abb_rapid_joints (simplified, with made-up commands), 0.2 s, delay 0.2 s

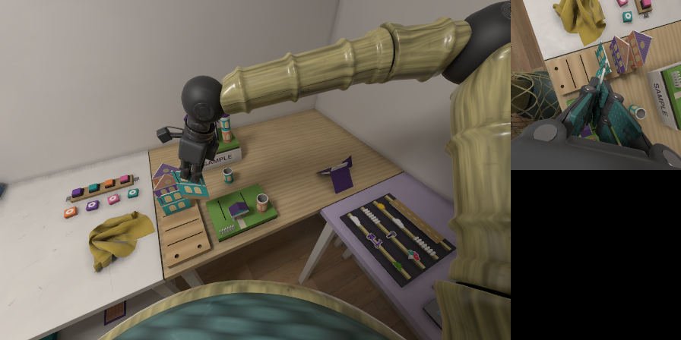R joints 117 17 82 121 108 58 16, 485 214 237, 1 35 -94, 100 -7 -1, 2. Torso joints 589. Base. Head 5 45. Camera 131 7 620, 71 6 -70, 8 -100 0
MoveAbsJ [116.9,17.0,82.2,120.7,107.8,57.5,15.6], v10, fine, tool0;
g_MoveTo 2.3;
Set_torso [589.2];
Set_base [0.0,0.0,0.0];
Set_head [4.7,44.8];

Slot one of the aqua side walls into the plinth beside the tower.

MoveAbsJ [121.8,20.4,78.8,122.8,106.3,58.0,30.7], v150, fine, tool0;
g_MoveTo 0.0;
